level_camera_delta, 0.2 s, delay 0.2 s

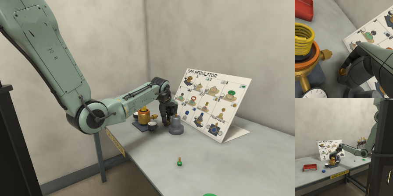R 83 415 844, 0 100 0, 46 0 89, 11, tips 20 35 148, 21 76 150, 8 54 75, -14 52 67. Base. Camera 1235, -2 31 95, 100 6 0

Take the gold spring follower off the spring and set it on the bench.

R500500500500500500503t500497500i500502500m500500500r500499501 B500500500
